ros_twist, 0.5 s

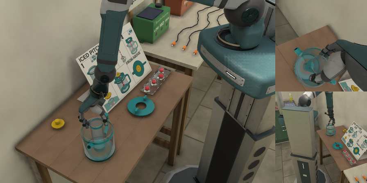R 506 -165 161, -19 26 -95, 77 -56 -31, 65, tips 15 7 124, 22 87 126, 4 87 125. Base. Camera 679 581 974, -32 -68 -65, -90 43 0

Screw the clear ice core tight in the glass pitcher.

twist: {linear: {x: -0.002, y: 0.006, z: -0.001}, angular: {x: -0.69, y: 0.08, z: 1.81}}
gripper: {position: 0.065}
thumb: {thumb_x: 0.000, thumb_y: 0.000, thumb_z: 0.000}
index: {index_x: 0.000, index_y: 0.000, index_z: 0.000}
middle: {middle_x: 0.000, middle_y: 0.000, middle_z: 0.000}
cmd_vel: {linear: {x: 0.000, y: 0.000}, angular: {z: 0.000}}
